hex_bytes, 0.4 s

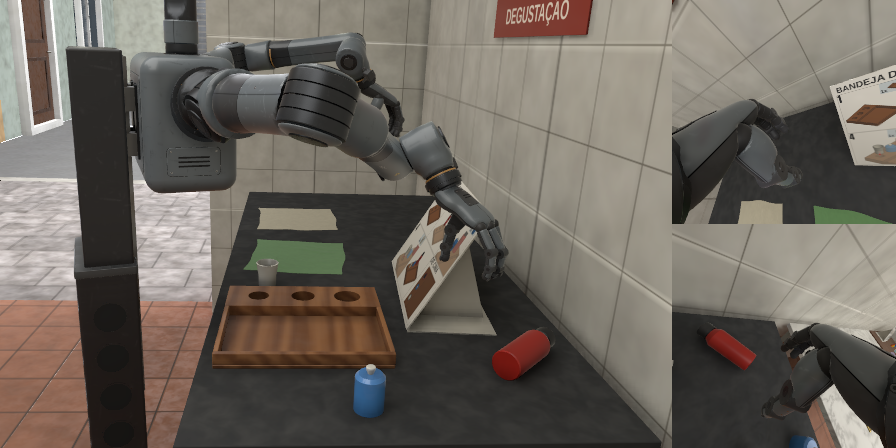R 254 359 1001, -2 100 0, 76 1 -65, 84, tips 17 -4 123, 28 97 125, 6 97 125, -17 97 121. L 138 218 1629, 0 100 0, -88 0 -48, 58, tips 17 -10 124, 27 -84 125, 6 -84 125, -16 -85 121. Base. Camera 577, 1 29 96, 100 -4 0

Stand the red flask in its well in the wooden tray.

A49ACB9E7A4D7FA8322457FE80D800800800800800800800800800800800800800800800800667800800800800800800800800800800800800801800803
